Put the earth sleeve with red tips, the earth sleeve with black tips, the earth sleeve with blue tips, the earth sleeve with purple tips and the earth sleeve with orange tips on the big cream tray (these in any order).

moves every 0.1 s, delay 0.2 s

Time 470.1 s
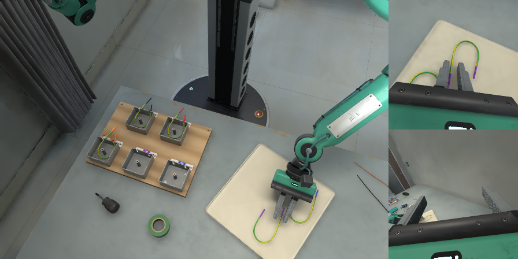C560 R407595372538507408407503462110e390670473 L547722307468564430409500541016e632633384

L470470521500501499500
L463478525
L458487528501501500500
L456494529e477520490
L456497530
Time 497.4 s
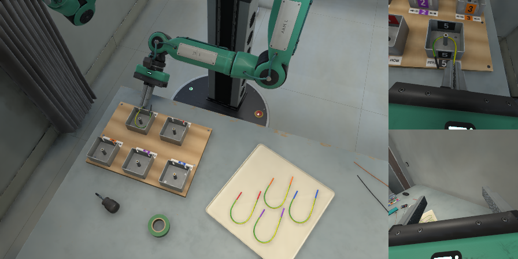C560 R407595373538507408407503462110e390670472 L442722405466564431411501545002e550689414

L504469499
L507462497
L510459496501499500500
L510463496
L508472496
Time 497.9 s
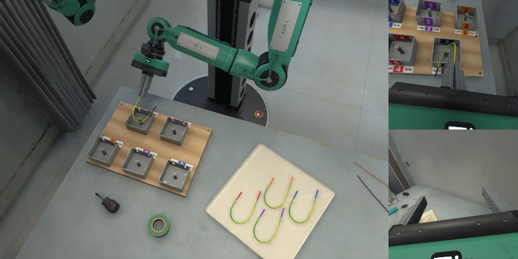C560 R407595373538507408407503462110e390670472 L444705404466565432411501545002e549688411

L505485498
hold
hold
L501499500
hold
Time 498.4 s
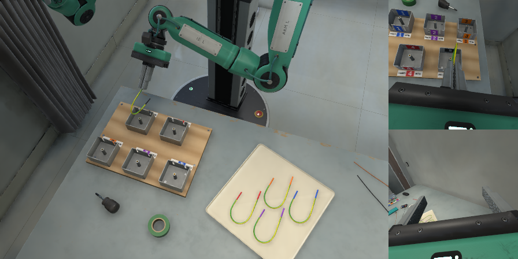C560 R407595373538507408407503462110e390670472 L447695403467565432410500544002e548687409

hold
hold
L514498493
L527497485
L537498478
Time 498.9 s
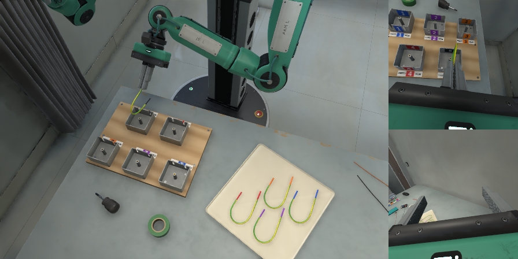C560 R406595373538507408407503462110e390670472 L449695401467565432410501544002e551687408

L542499474
L544499472499499500500
L545499472
L544499472500499499500
L544499471
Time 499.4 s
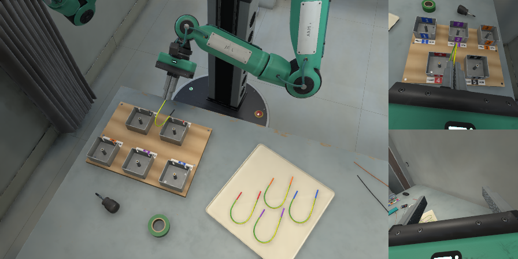C560 R407595373538507408407503462110e390670472 L469695389467565432410500544002e570684401

L544499471
L544499473
L543500473
L543500472500499500500
L544503472
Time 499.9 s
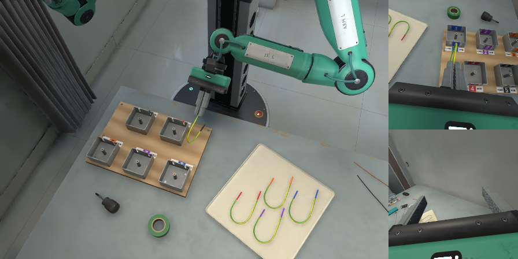C560 R407595373538507408407503462110e390670473 L496695372468566432410501543002e605669393

L543506473
L542512473
L540516474
L538521475500499500500
L537526477
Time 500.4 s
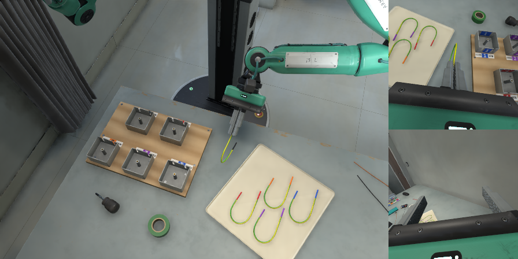C560 R407595373538507408407503462110e390670473 L518699359469566431409501542002e625651392

L534528479
L530528483
L526528487
L522526490
L518522492501499500500
